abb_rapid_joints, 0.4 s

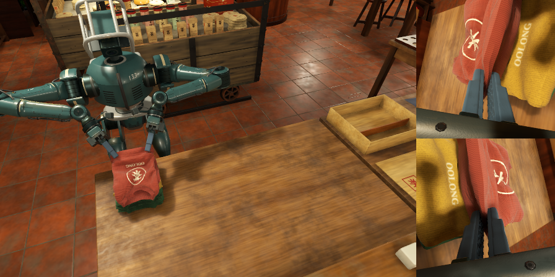R joints 119 48 -113 131 -126 47 2, 473 -75 952, 68 43 -60, 66 -1 75, 7. L joints 103 46 -95 128 -127 56 -5, 479 54 952, 68 -43 -60, -66 0 -75, 7. Torso joints 260. Base. Camera 1260 67 1691, -70 22 -68, 31 95 -2
T_ROB_R: MoveAbsJ [119.3,47.8,-112.9,130.5,-126.5,46.8,2.5], vmax, fine, tool0;
T_ROB_R: g_MoveTo 7.2;
T_ROB_L: MoveAbsJ [102.9,45.9,-95.2,127.9,-126.7,56.4,-4.5], vmax, fine, tool0;
T_ROB_L: g_MoveTo 7.0;
Set_torso [259.9];
Set_base [0.0,0.0,0.0];

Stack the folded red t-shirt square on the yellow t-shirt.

T_ROB_R: MoveAbsJ [114.5,49.0,-112.7,135.8,-138.3,50.4,9.0], vmax, fine, tool0;
T_ROB_R: g_MoveTo 5.3;
T_ROB_L: MoveAbsJ [99.2,46.8,-96.3,133.5,-137.3,59.1,1.5], vmax, fine, tool0;
T_ROB_L: g_MoveTo 4.5;
Set_base [0.0,0.2,0.0];
